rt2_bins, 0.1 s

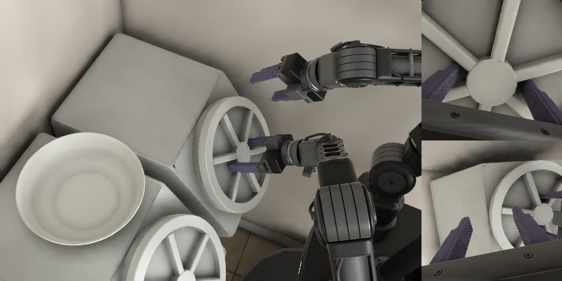R 426 -177 1239, 58 -21 -79, -81 -11 -57, 64. L 436 -140 979, 79 0 -61, 14 97 18, 99. Camera 361 523 2043, 13 -53 -84, -92 -38 9

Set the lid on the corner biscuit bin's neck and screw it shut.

0 128 128 128 128 128 128 108 124 128 131 128 128 128 26
